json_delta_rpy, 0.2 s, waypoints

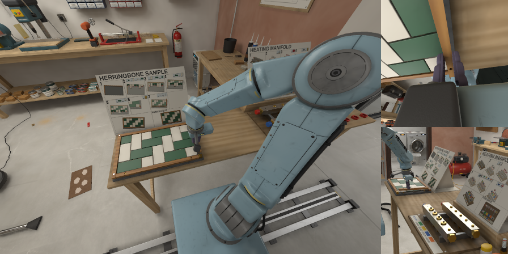R 362 54 50, 6 -1 -100, 2 -100 1, 14. Base. Head -15 47. Camera 17 165 533, 66 -17 -73, -25 -97 0

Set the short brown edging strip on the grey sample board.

{"arm": {"position": {"x": 0.7, "y": -0.2, "z": 0.0}, "rotation": {"roll": 0.2, "pitch": -1.1, "yaw": -1.0}, "grip": 0.12}, "base": {"forward": 0.0, "left": -0.2, "turn_left": 0.0}}
